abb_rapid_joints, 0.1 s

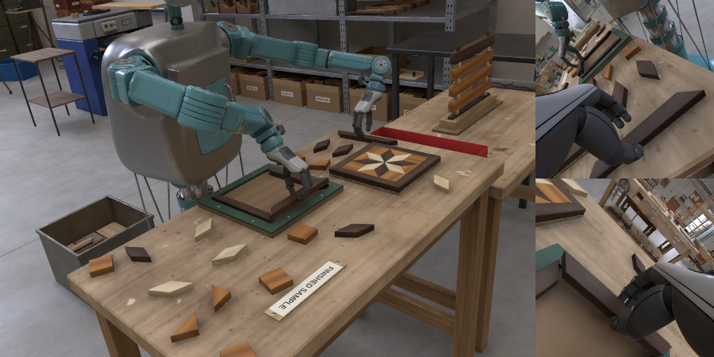R joints 92 24 -118 118 -142 86 -56, 436 -106 50, 1 -1 -100, 95 -30 1, 21, tips 15 30 124, 21 66 125, 4 67 125. L joints 62 50 -59 51 106 -92 -111, 470 404 39, 0 0 -100, 25 97 0, 39, tips 15 -20 124, 21 -74 126, 4 -73 125. Torso joints 339. Base. Camera 964 -1191 687, -44 78 -43, 89 44 -12
T_ROB_R: MoveAbsJ [92.0,23.8,-118.1,117.8,-141.5,85.9,-55.6], vmax, fine, tool0;
T_ROB_R: g_MoveTo 21.3;
T_ROB_R: Set_thumb [14.9,30.1,123.8];
T_ROB_R: Set_index [21.1,66.1,124.9];
T_ROB_R: Set_middle [3.8,66.6,125.0];
T_ROB_L: MoveAbsJ [62.2,50.2,-59.3,50.6,106.3,-92.4,-110.7], vmax, fine, tool0;
T_ROB_L: g_MoveTo 38.6;
T_ROB_L: Set_thumb [14.8,-19.9,124.4];
T_ROB_L: Set_index [21.0,-73.8,125.6];
T_ROB_L: Set_middle [3.9,-73.3,124.9];
Set_torso [339.1];
Set_base [0.0,0.0,0.0];

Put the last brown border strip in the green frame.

T_ROB_R: MoveAbsJ [91.1,23.4,-118.5,117.5,-142.4,85.9,-54.9], vmax, fine, tool0;
T_ROB_R: g_MoveTo 6.3;
T_ROB_R: Set_thumb [15.2,38.2,121.7];
T_ROB_R: Set_index [20.5,59.9,123.4];
T_ROB_R: Set_middle [3.9,63.5,124.0];
T_ROB_L: MoveAbsJ [61.1,48.7,-59.3,48.2,105.7,-91.4,-112.7], vmax, fine, tool0;
T_ROB_L: g_MoveTo 38.9;
T_ROB_L: Set_thumb [15.0,-20.5,124.4];
T_ROB_L: Set_index [21.0,-73.5,125.6];
T_ROB_L: Set_middle [3.9,-73.0,124.8];
